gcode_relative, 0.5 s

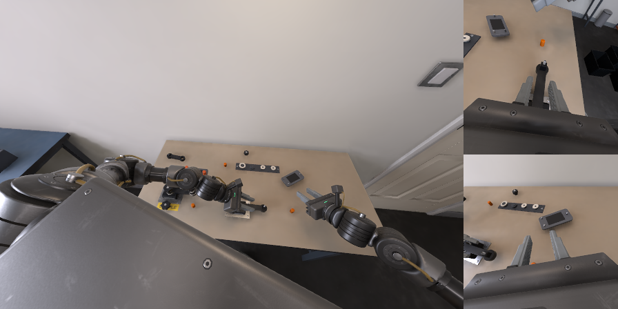R 490 -123 109, 59 57 -57, 70 -72 1, 37. L 371 60 63, 27 -76 -59, -94 -34 0, 32. Head 25 52. Camera 118 31 705, 56 27 -78, 43 -90 0

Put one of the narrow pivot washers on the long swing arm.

T1 G91 G1 X56.8 Y97.0 Z-16.5 A0.3 B0.0 C5.1 S36.8
T2 G91 G1 X57.9 Y55.9 Z48.1 A-0.4 B-0.3 C4.4 S31.8
